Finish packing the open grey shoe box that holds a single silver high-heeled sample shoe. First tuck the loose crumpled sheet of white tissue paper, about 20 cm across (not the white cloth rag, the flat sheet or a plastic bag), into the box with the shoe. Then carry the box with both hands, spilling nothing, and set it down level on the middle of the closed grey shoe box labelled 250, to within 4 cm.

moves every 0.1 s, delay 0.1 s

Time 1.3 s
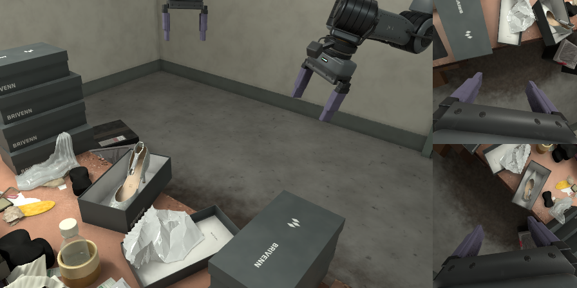C530 R477565513499598483404495472094e481484597 L554584442474596503454485588094e630552496

hold
B502496499
B507486496
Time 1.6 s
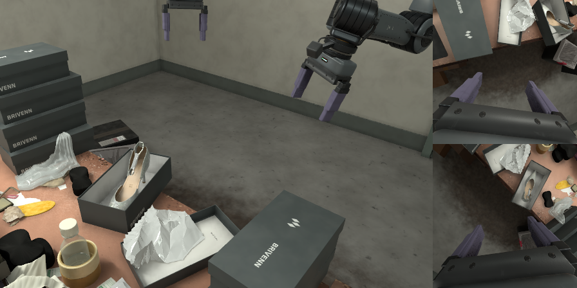C530 R477565513500598482404495472094e481484597 L554584442474596503454485588094e630552496

B514473492
B521462488
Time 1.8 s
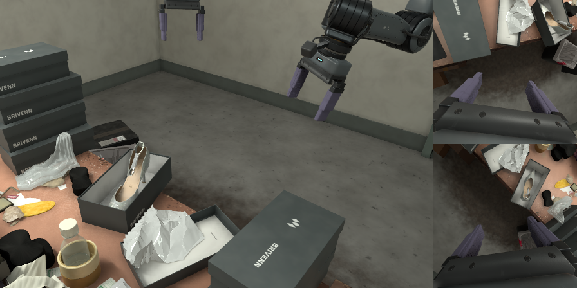C530 R473565515499598482404495473094e478484598 L549584443474596503455485588094e627552497

B525454485
B526450485
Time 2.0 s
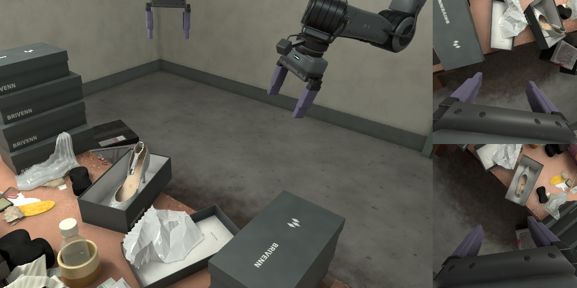C530 R462565520499598483403495475094e470484602 L536584447474596504457485589094e617552498

B526450485
B524455486
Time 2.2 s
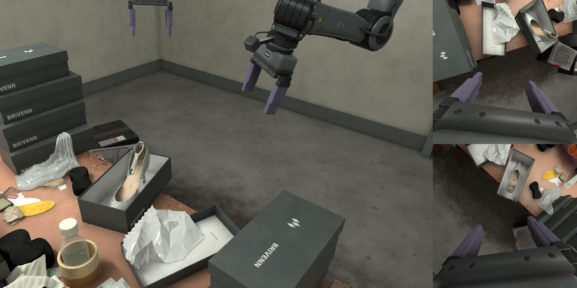C530 R448565526498598483403495477094e458484608 L521584451474596505459485590094e603552500

B519465489
B512477493
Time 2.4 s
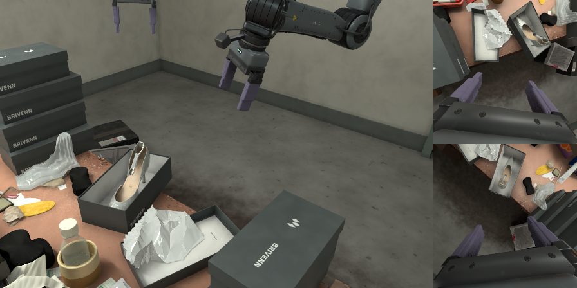C530 R436565532498598483402494480094e448484613 L507584455474596505461485591094e590552503

B505489497
hold
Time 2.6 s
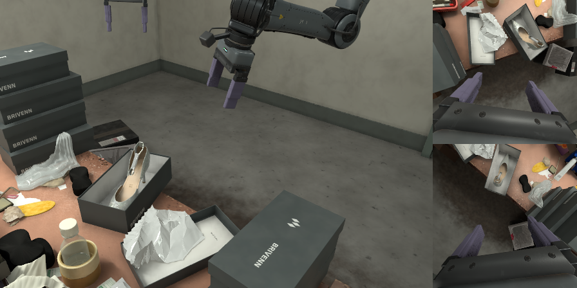C530 R431565534498598483402495480094e442484617 L502584457474596505462485591094e583552504

hold
hold
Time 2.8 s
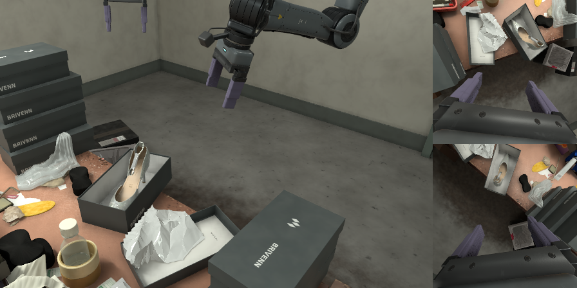C530 R432565534498598483402495480094e441484617 L502584457474596505462485591094e582552505

hold
hold
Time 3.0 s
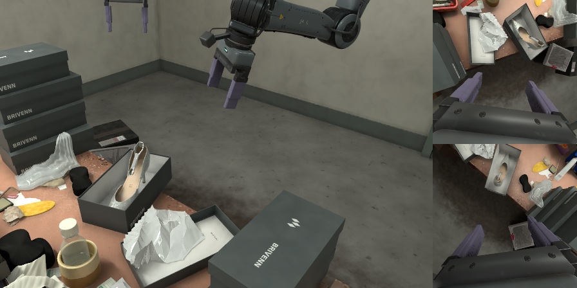C530 R432565534498598483402495480094e442484617 L502584457474596505462485591094e583552504

hold
R503500494499502500500 L502498499496511501500
R507500486498503500496 L505496499491522502500
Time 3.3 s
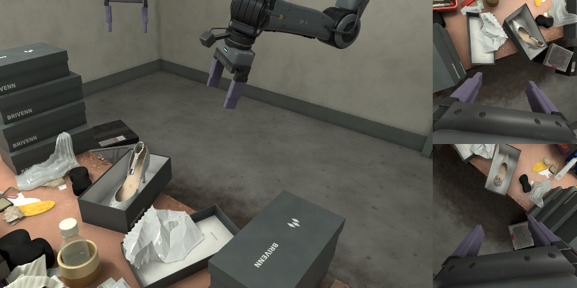C530 R432565534498598483402495480094e442484617 L502584457474596505462485591094e583552504

R511500479497504500500 L508494498489525502500
R513499475496506501492 L510493497488527502496
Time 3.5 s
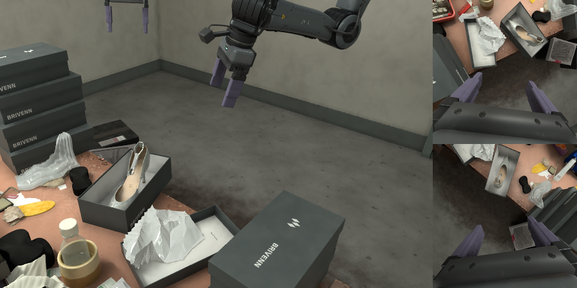C530 R434565530498598481402494483094e441485614 L504583457473596503482492598094e586553506

R515499471496507501500 L511491497484536502500
R516500468495508501489 L513490497480544501494
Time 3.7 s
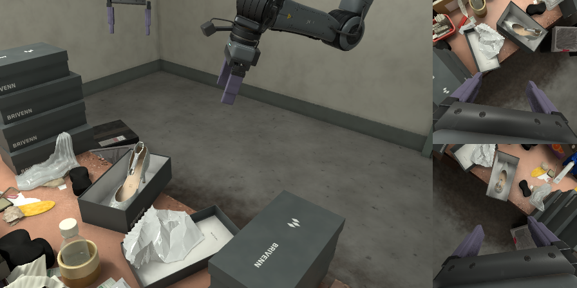C530 R437565524496597478401493489093e441486610 L506581456471596499505502600094e589555507

R517500467495508501500 L514489496478547499500
R517499467495508500497 L514489496478547498500
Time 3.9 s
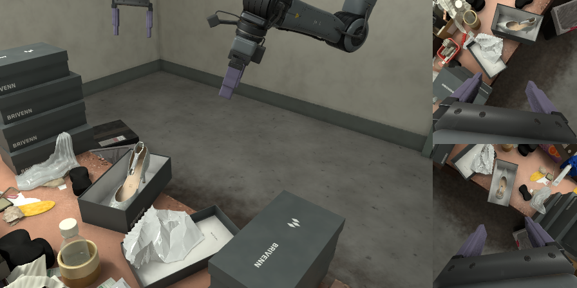C530 R439565518494597475401492494083e441487607 L508579455470595495531514594094e592556508

R516498467495508500500 L514489496477547497500
R516499468495508501497 L514489496477546495496
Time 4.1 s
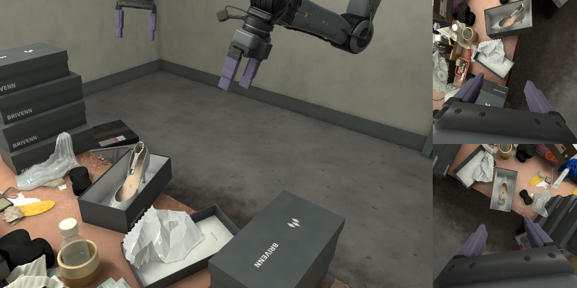C530 R443564511492596472400492500080e441488602 L511576454469594490562529573088e596557510

R517500467495508501500 L514489496477546493500
R517499467495508501496 L514489496476546492500
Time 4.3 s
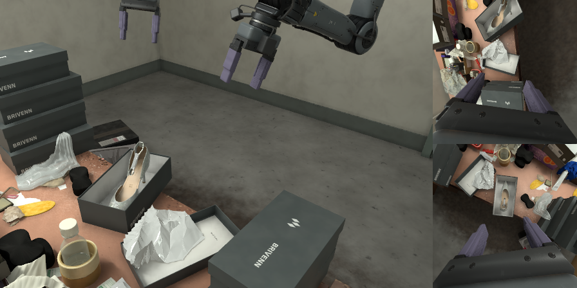C530 R447564502489594469401491508077e442490593 L515573453467593483587537532084e601558512

R516499467495508501500 L515489496476545490500
R516499468495508501497 L515489497476545488495
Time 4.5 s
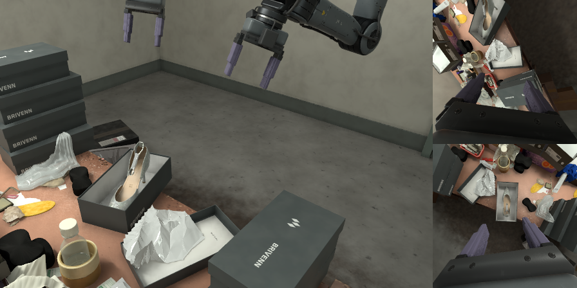C530 R450564496487593467401491513073e443491590 L518571453466592479594535502084e603559512

R516499468495507500500e508502472 L514488496476544487500
R516499468495507500497 L514489496476544486500
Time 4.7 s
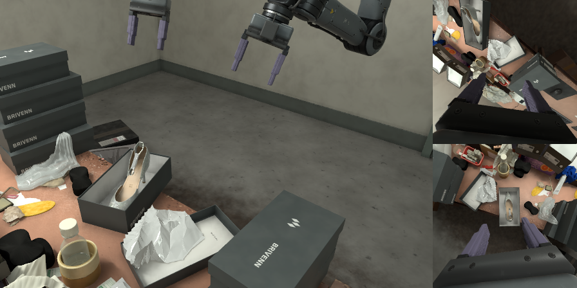C530 R454564487484592463403491521070e445492581 L522568452465590472587520455079e609559512

R516498467495508501500 L514489496476544484500e511501502
R517499468495508501496 L515489496475543482496e511501500
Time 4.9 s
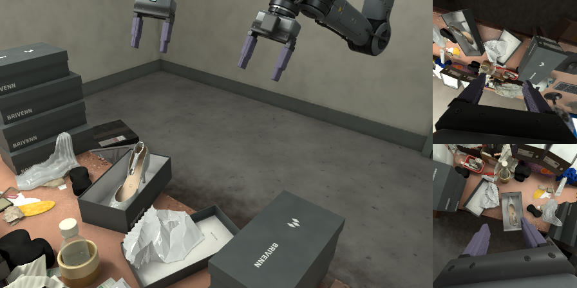C530 R457564482482591461404492525067e446492578 L524566451465588468574506433079e610559513

R517499468495508501500 L515488496475542481500e512500497
R516500468495508501497 L515488496476541480500
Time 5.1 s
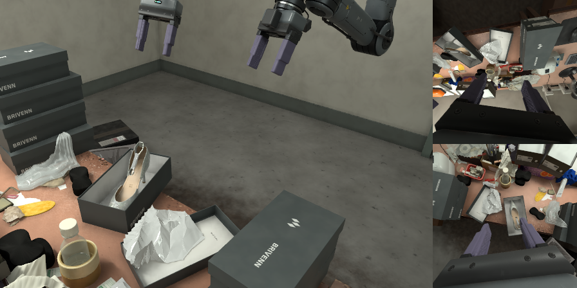C530 R460563474479589459405492532063e449493571 L527564450465586463547482414075e613559513

R516499467495508501500 L515489496476541478500
R516499468495508501497 L515489497476540477496
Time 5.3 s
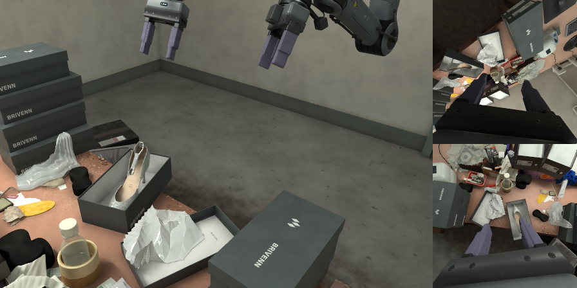C530 R464563467476587458408493538060e452494564 L531561449465584458514460409075e615559512

R516499468495507501500 L515488496476539475500
R516499468495507501496 L515488496477538473500
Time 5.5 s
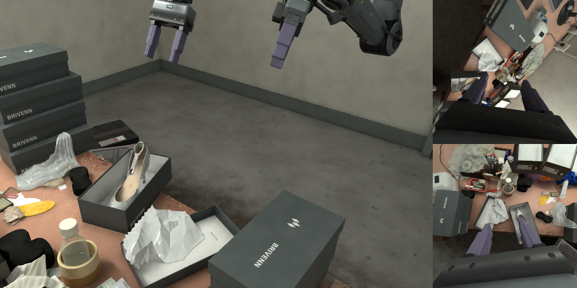C530 R468563458472585456411494545057e458495555 L535558448466580451470442424071e619559510

R516498468495508501500 L515488496477538472500
R517498468495508500497 L514489497477538471496
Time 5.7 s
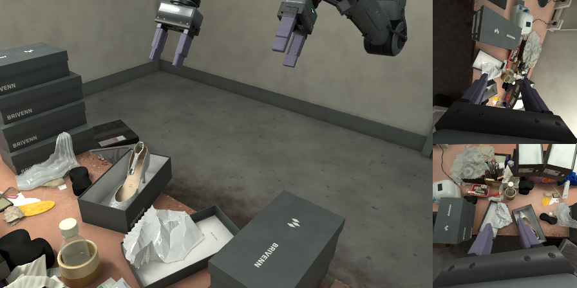C530 R471563451469583454414495550053e463496548 L538555447467578447439440449071e621559509

R516499469495508500500 L514490497478537470500
R515499469495508501500 L513490497480535469500
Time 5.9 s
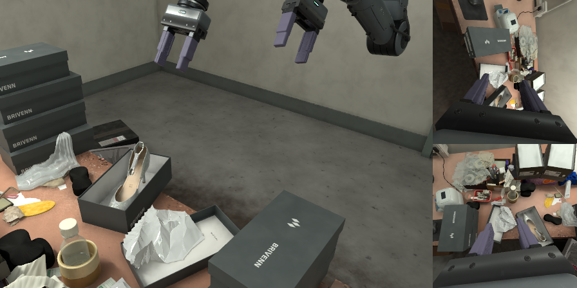C530 R474563445467582454416496554050e466496546 L541553447468576443421446472067e622559508

R514499474496506501500 L510492498483529473500
R511499478497505501497 L508494498487522479500e500500500
